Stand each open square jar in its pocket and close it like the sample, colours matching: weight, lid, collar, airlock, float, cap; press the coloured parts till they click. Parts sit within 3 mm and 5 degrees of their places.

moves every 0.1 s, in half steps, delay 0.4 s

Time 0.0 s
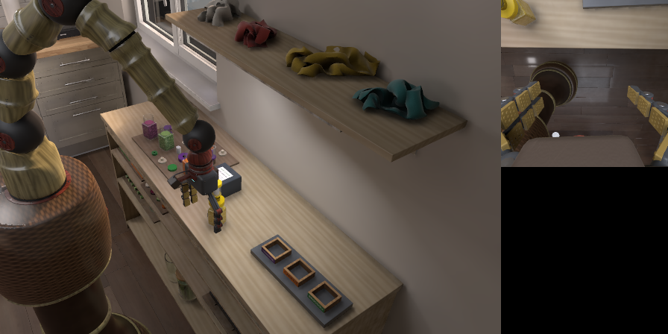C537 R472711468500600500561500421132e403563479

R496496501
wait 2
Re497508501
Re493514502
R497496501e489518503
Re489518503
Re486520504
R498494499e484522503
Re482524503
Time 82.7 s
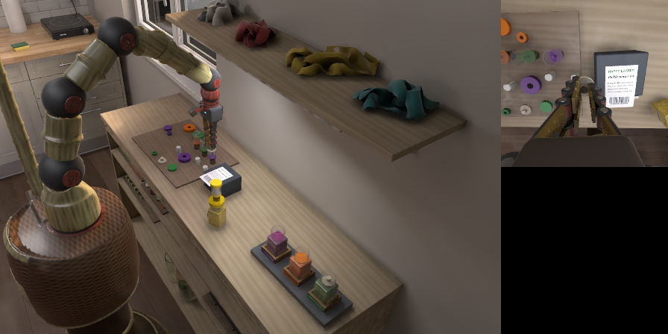C537 R469736599499600500561501420012e408605537

R559494397
R559494397
R559494399
R560494400
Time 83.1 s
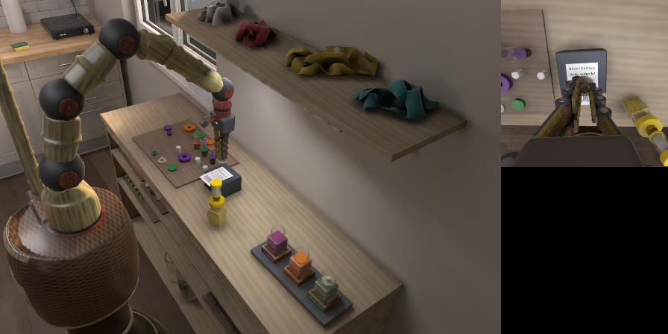C537 R481735579499600500561501420012e412603528

R560494400499500497500
R560492400
R559492399
R559492399
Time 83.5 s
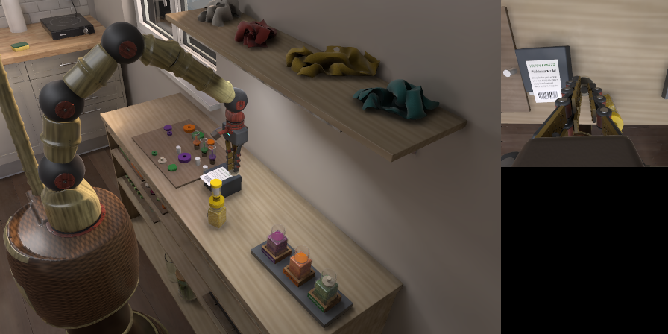C537 R493734559499600500561501420012e417603520

R559494399
R557496399
R558494401
R558492401
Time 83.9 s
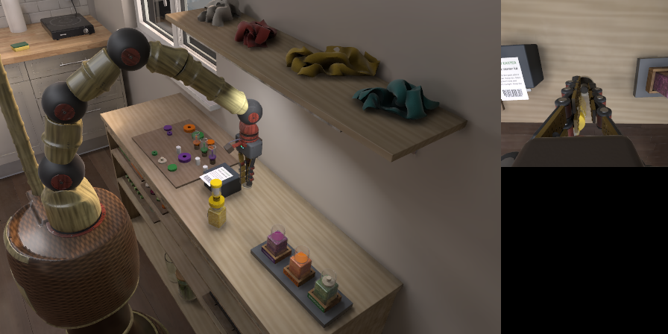C537 R505733538500600501561501421012e423604512

R556492401
R556492401
R555494402
R557492403
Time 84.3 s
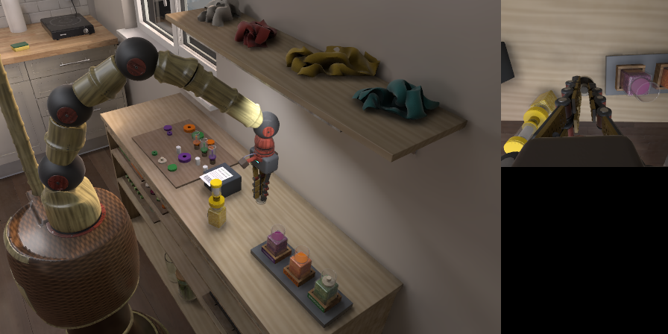C537 R518733518499600501561501421012e430607503

R554494406
R550492411
R545494422
R537496432
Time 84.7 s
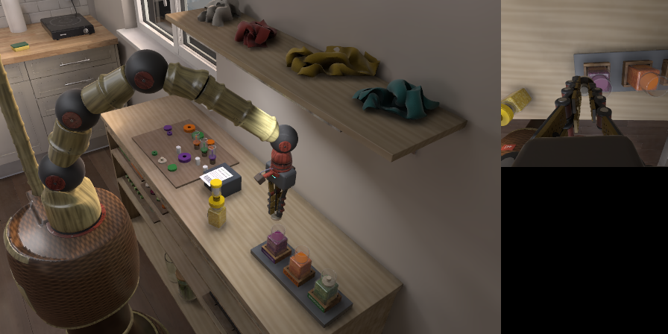C537 R530732497499600501561501420012e438612495

R531498443
R526502454
R520504465
R509508478
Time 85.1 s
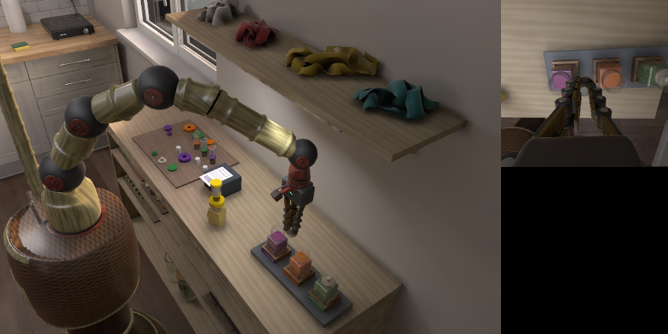C537 R541732479499600500561501420012e445618487

R503506491
R499502497
hold
hold
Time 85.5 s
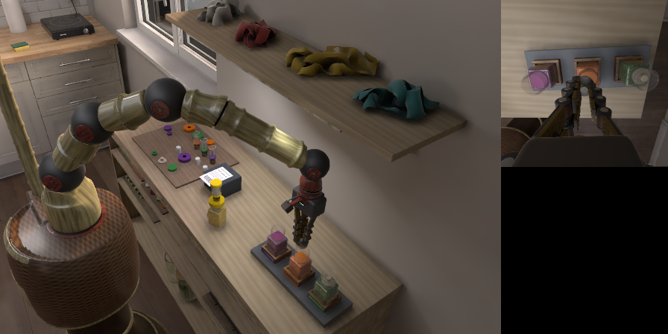C537 R547733469499600500561501420012e450624482

hold
hold
R495496503
R492496504
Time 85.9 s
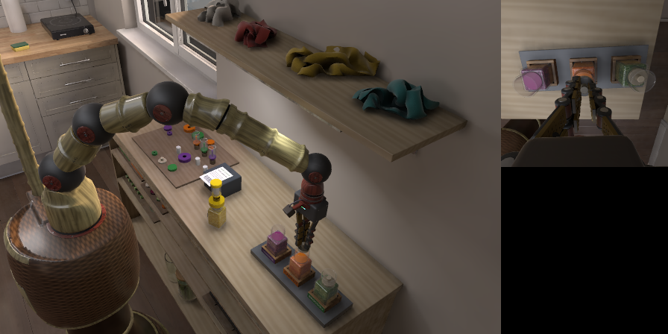C537 R548734468500600500561500420012e451625481

R494496504500498500500
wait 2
R496496499
hold
R496504499
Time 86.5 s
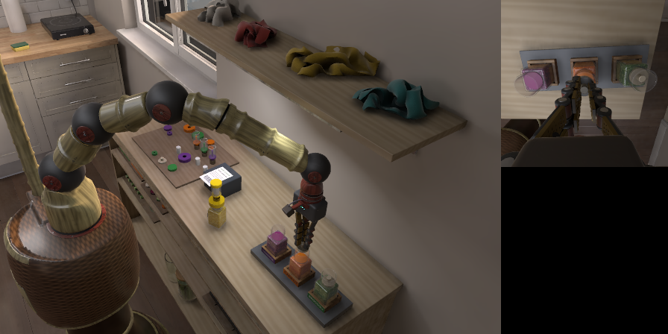C537 R547734468500600500561500421012e450625481

R496514499501502498500
R496522499
R496518499
R496512499
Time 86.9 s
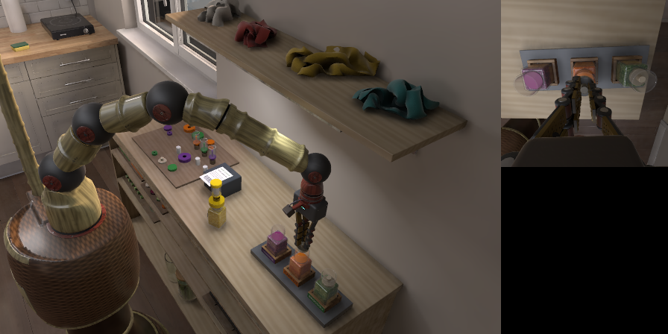C537 R547734468500600500561500421012e450625481

R496508501500500500511
hold
hold
R498496499
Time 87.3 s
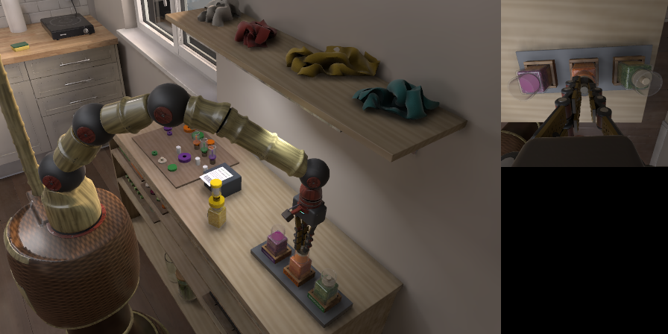C537 R547739468500600500561500420012e451626481

hold
hold
hold
hold
hold
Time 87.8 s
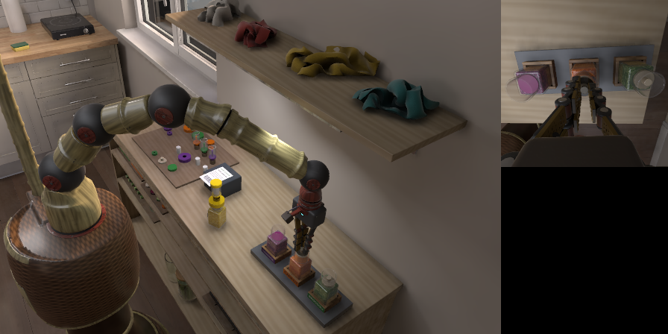C537 R547740468500600500561500420012e452627481

hold
hold
hold
R494484504500500500509
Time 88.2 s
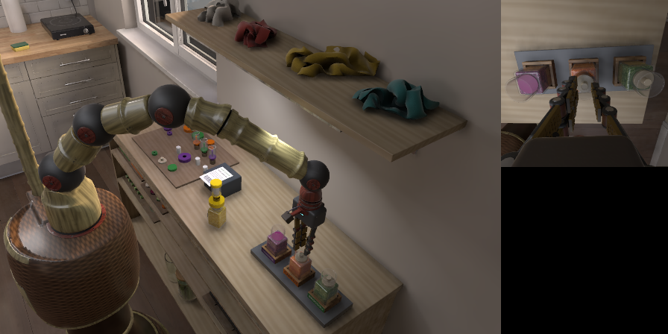C537 R547740468500600500561500420023e452627481

R490474511
R480468527
R468474546
R455482567
R445488583
R440494594
R438498598
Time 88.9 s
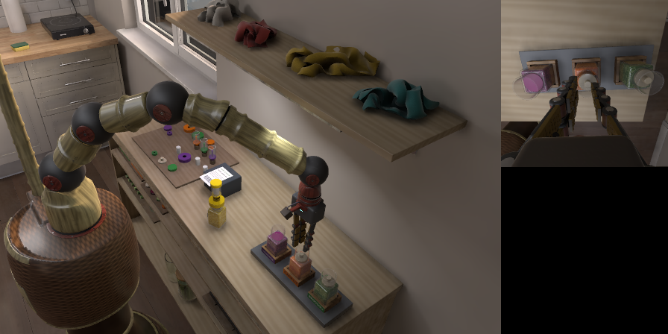C537 R546737470500600500560500420023e450624482

R436504597
R436506599
R434506598
R436504599
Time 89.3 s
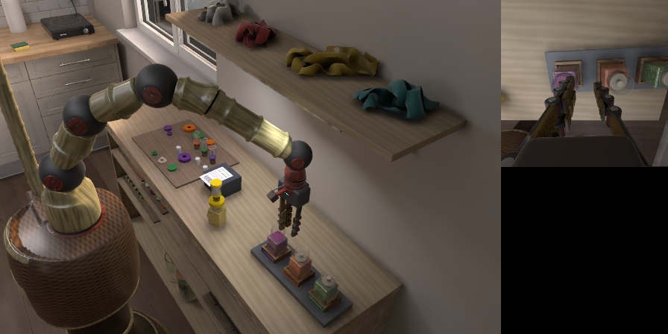C537 R536735486501600500561500420032e442616490

R434506598
R436506599
R436506597
R436506597
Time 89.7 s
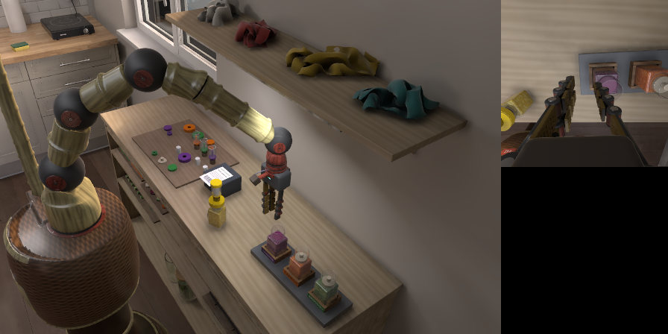C537 R524736506501600500561499420032e434610499

R433504596
R429504594
R427504594
R426506591
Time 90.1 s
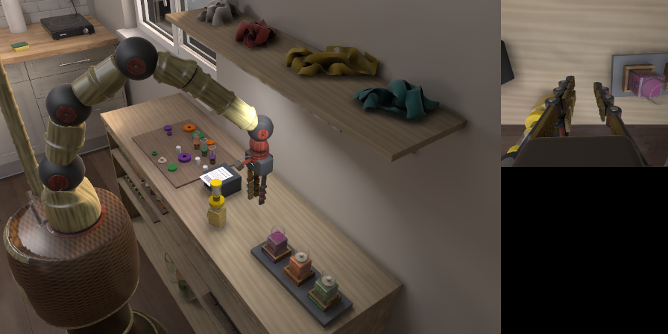C537 R511738526501600500561499420032e427607507

R424506589
R421506586
R420506583
R417508580
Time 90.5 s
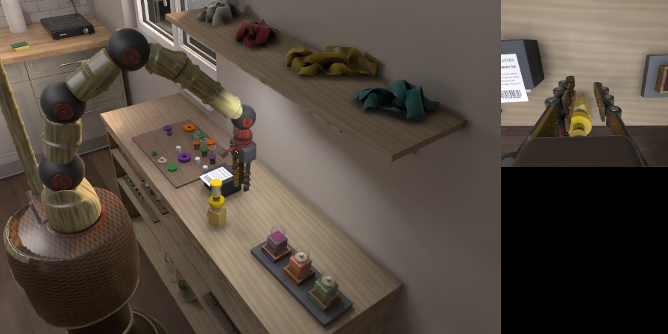C537 R498740545501600500561499420032e421604515

R415506579
R414506577
R412506574501500503500
R411506572
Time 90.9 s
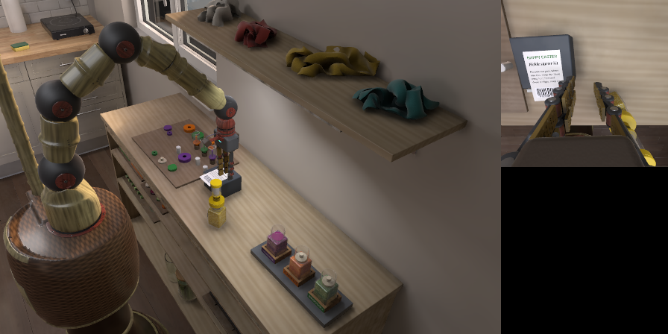C537 R482742563501600500561499420032e413603522

R411506572
R409506571
R409506571
R409506571
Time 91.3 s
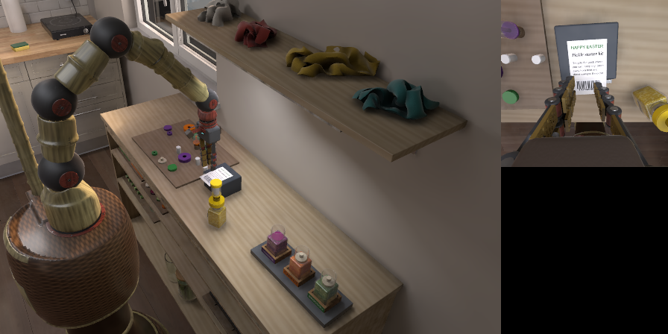C537 R465744579501600499561499420032e406602529

R410508569
R410508569
R412508570
R415512567
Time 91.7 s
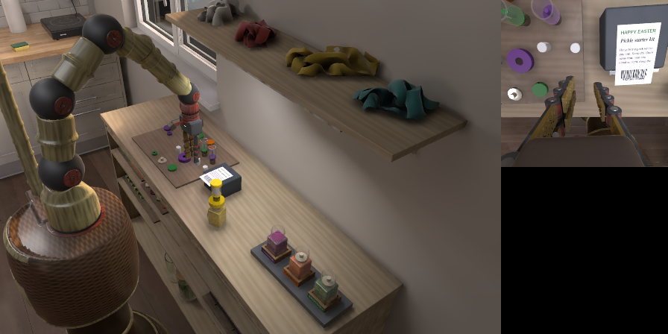C537 R446746594501600499561499420032e399602536

R423518561
R434522554
R446528543
R460530533
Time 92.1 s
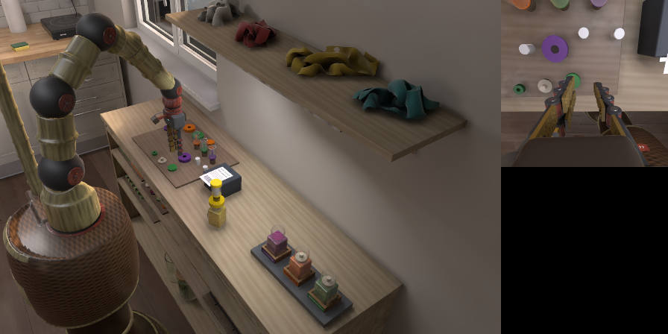C537 R428748609501600499561499420032e392604544

R470532520
R481530513
R490524505
R497516501
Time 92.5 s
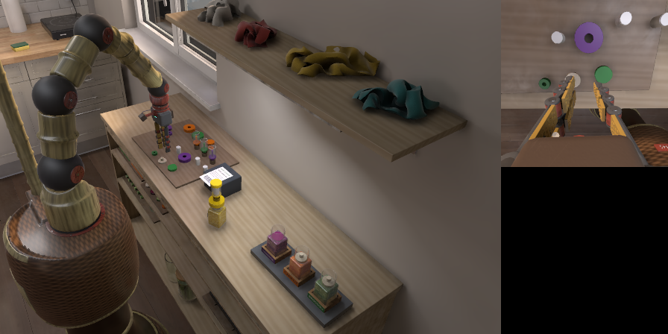C537 R414753620501600500561499420032e387608552

hold
hold
R499496496500500500500
hold
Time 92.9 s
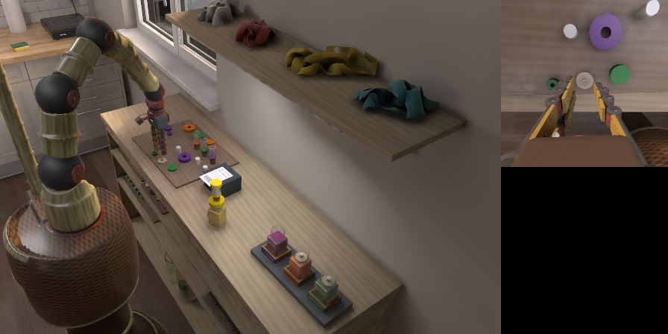C537 R409760624500600500561500420032e386612557

hold
hold
hold
R502496494
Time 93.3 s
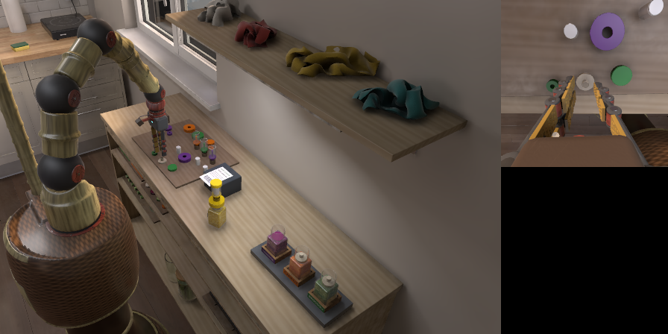C537 R409761624500600500561500420032e387612557

hold
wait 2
R499510497
R497522495
R497530495
